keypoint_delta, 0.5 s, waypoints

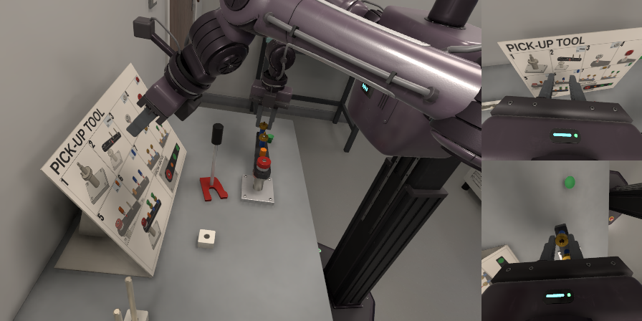R 137 457 768, 0 100 0, 98 0 -20, 25. L -134 301 456, -59 79 14, 24 0 97, 30. Base. Camera 584, 9 62 78, 99 -14 0

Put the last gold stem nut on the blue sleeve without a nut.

R500502499522499545478499454 L500500499500501501500501501 B500500500
